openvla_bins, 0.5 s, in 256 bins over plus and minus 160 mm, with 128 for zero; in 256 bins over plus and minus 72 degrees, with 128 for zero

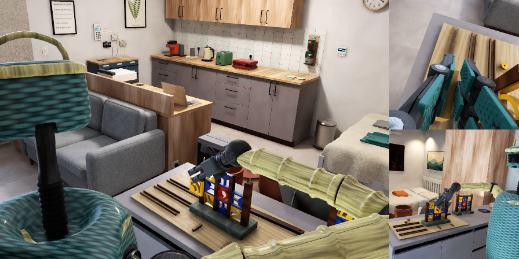R 5 165 1224, -58 39 71, 68 -24 69, 11. Base. Camera 821, 4 -93 -36

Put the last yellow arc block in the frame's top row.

204 86 98 128 127 128 0 128 128 128
